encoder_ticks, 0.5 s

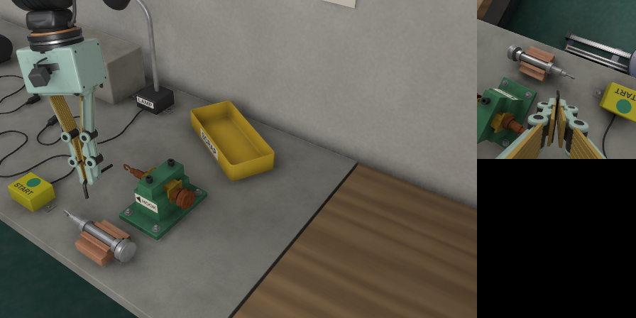R joints -53 42 123 -52 21 -3, 497 455 880, 25 -15 -96, -94 -29 -20, 4. Torso joints 164. Camera 1135 34 1482, -45 64 -62, 82 58 1
1446,2525,3445,1454,2292,2015,4,164

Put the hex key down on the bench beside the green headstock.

1447,2566,3449,1339,2262,2134,0,165
